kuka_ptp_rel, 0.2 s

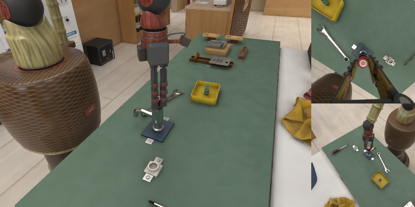R joints 4 5 37 103 0 34 143, 503 -33 955, 0 -1 -100, 55 -83 0, 36. Torso joints 260. Camera 695 -522 1302, -31 76 -58, 94 35 -4

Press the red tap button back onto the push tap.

PTP_REL {A1 -0.02, A2 0.38, A3 0.23, A4 -0.16, A5 -0.01, A6 -0.44, A7 0.03}
GRIP(24.3)
